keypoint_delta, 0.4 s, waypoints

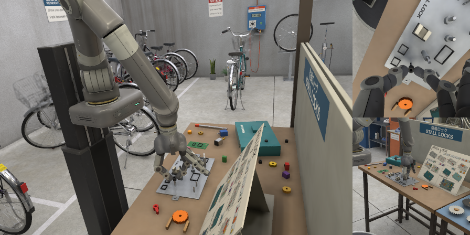R -63 544 781, 0 100 0, 98 0 18, 11, tips 0 -18 176, 30 116 164, 0 15 178, -30 116 165. Base. Camera 599, -4 38 93, 99 10 0

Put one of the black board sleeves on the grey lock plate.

R498507501514500496493499492t500501499i500503497m500498499r500504497 B500500500
